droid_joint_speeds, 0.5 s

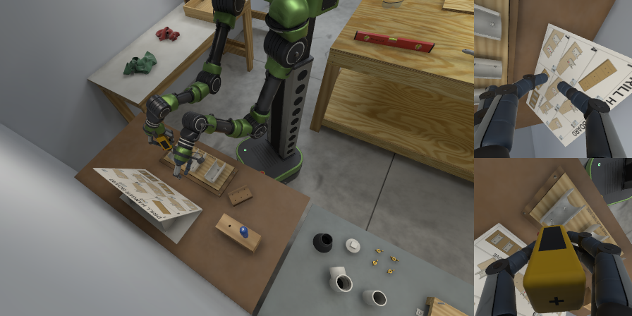R joints -30 40 79 -24 -88 -144, 655 64 1027, -3 1 -100, -98 20 3, 35, tips 0 -25 144, 12 27 146, -12 27 146. L joints 4 19 119 -25 -78 -148, 642 309 1088, 42 7 -91, 69 63 37, 52, tips 0 16 146, 12 -16 147, -12 -90 139. Torso joints 642. Base. Camera 565 839 1907, -16 -49 -86, -87 49 -11

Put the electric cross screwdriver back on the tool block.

[0.00, 0.13, 0.08, 0.00, -0.20, -0.09, 0.84, 0.000, 0.000, 0.000, 0.000, 0.000, 0.000, 0.000, 0.000, 0.000, -0.01, 0.00, 0.01, 0.00, -0.01, 0.00, 0.59, 0.000, 0.000, 0.000, 0.000, 0.000, 0.000, 0.000, 0.000, 0.000, 0.000, 0.000, 0.000, 0.000]
